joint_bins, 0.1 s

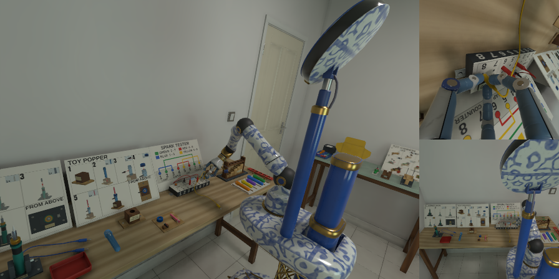R joints -5 50 -32 97 76 70 -136, 581 11 65, 21 63 -75, 28 69 66, 11, tips 0 -19 146, 11 2 143, -10 2 142. Torso joints 517. Base. Camera -319 972 711, 66 -70 -29, -70 -71 13

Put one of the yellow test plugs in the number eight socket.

128 128 128 128 128 128 128 0 128 130 128 135 132 133 120 131 133 128 128 128 128
